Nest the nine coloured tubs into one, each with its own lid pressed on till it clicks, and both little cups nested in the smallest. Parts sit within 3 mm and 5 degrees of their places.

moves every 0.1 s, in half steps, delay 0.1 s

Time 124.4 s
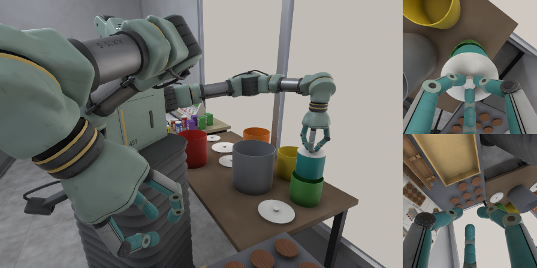C520 R484554312538587533530455584028t500478646i519511647m481511647e486495357 L605587441501600500600499492014t500515645i514492646m488493646e551530489

hold
L496498498499500501500
L496506498497500503500
L496520498
L496536498
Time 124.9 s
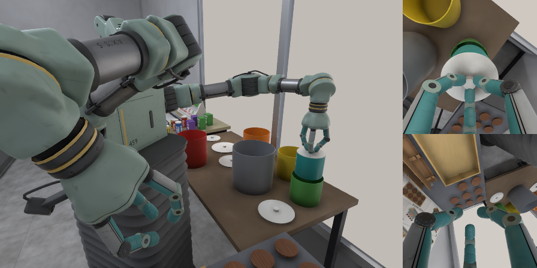C520 R484554312538587533530455584028t500478646i519511647m481511647e486495357 L604588441500600499600500492014t500515645i514492646m488493646e551531489

L497552500
L497566500
L496572501500500500500
L496574501
L496574501
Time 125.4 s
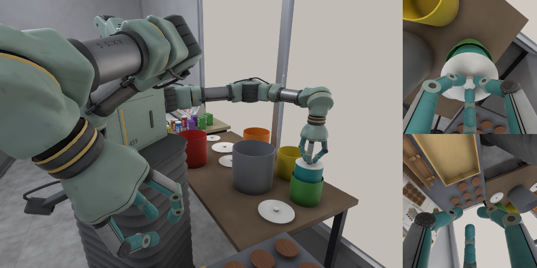C520 R484554312538587533530455584028t500478646i519511647m481511647e486495357 L605602441499600499600501492014t500515645i514492646m488493646e552539489

L497574500
L496562498
L496546498
L496524498
hold
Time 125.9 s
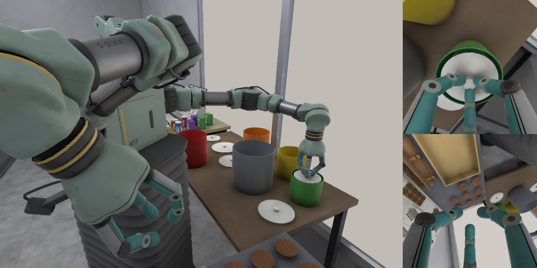C520 R484554312538587533530455584028t500478646i519511647m481511647e486495357 L605616441499600499600501492014t500515645i514492646m488493646e552547488

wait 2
L496496501
L496498501
L496502501
L497506500
hold
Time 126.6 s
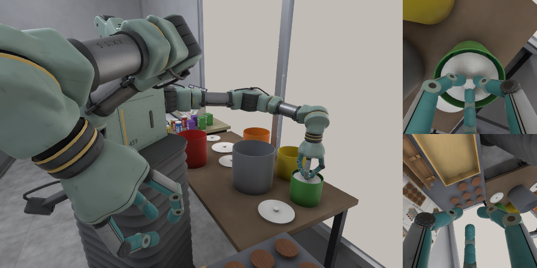C520 R484554312538587533530455584028t500478646i519511647m481511647e486495357 L604617441499600499600501492014t500515645i514492646m488493646e552547488

L496502498t500482490i475514483m524515482
Lt500494497i491505495m509505495
Lt500501500i501500500m499500500
Lt500502500i502499500m498499500
Lt500503500i502498500m498498500
Li502499500m498499500
Lm498499500
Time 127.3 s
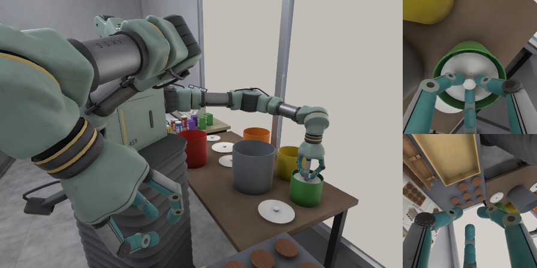C520 R484554312538587533530455584028t500478646i519511647m481511647e486495357 L604617441499600499600501492020t500518645i517491645m485491646e552548488

Li501499500m498499500
L497498500t500502500i501498500
L497496500
L497494500i501498501
hold
Lt500499500i501500500
L496494501i500501500
Lm499499500
Lt500501501m498499501
L497496500t500502501i501500501
